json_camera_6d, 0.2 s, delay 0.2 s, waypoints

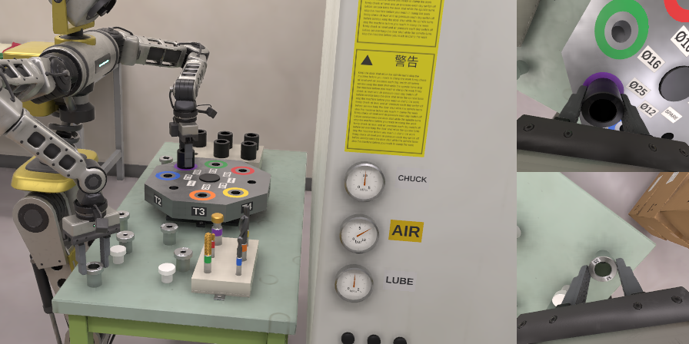R -360 203 1429, -5 93 36, -75 20 -63, 42. L -212 -37 1914, -3 93 36, 33 35 -87, 51. Base. Camera 767, 5 -93 -36
{"right": {"position": [-0.360, 0.203, 1.429], "rotation": [0.658, 0.299, -0.691, -0.751, 0.204, -0.628], "gripper": 0.042}, "left": {"position": [-0.212, -0.037, 1.914], "rotation": [0.942, -0.090, 0.322, 0.333, 0.352, -0.875], "gripper": 0.051}, "base": [0.000, 0.000, 0.000]}

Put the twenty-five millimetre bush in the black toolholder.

{"right": {"position": [-0.360, 0.204, 1.430], "rotation": [0.659, 0.300, -0.690, -0.751, 0.204, -0.628], "gripper": 0.032}, "left": {"position": [-0.212, -0.044, 1.911], "rotation": [0.941, -0.078, 0.330, 0.336, 0.348, -0.875], "gripper": 0.041}, "base": [0.000, 0.000, 0.000]}
